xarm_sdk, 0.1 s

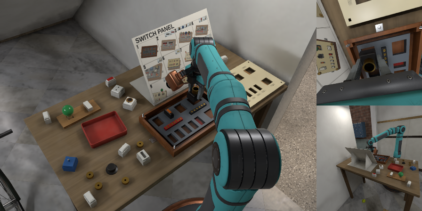R 379 -382 903, 0 0 -100, -97 23 0, 43. Base. Camera -13 387 1710, 42 -55 -72, -78 -62 2
arm.set_servo_cartesian([379.3, -382.1, 902.7, 179.9, 0.1, -103.2])
arm.set_gripper_position(333)
base.move(0.0, 0.0, 0.0)

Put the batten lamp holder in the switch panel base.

arm.set_servo_cartesian([378.5, -384.2, 893.9, 180.1, -0.2, -102.8])
arm.set_gripper_position(262)
base.move(0.0, 0.1, 0.0)
